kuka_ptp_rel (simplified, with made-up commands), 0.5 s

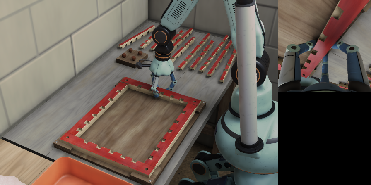R joints -7 2 138 2 28 95, 285 48 30, 1 4 -100, 2 -100 -4, 42, tips 0 -34 147, 22 15 145, -22 15 145. Torso joints 166. Base. Camera -245 1161 889, 40 -71 -58, -87 -49 0

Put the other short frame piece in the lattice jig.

PTP_REL {A1 0.30, A2 0.02, A3 -0.01, A4 0.15, A5 -0.01, A6 -0.42}
GRIP(40.3)
SET_thumb({thumb_x 0.0, thumb_y -14.8, thumb_z 4.0})
SET_index({index_x 5.7, index_y 10.4, index_z 3.2})
SET_middle({middle_x -4.7, middle_y 9.3, middle_z 2.4})
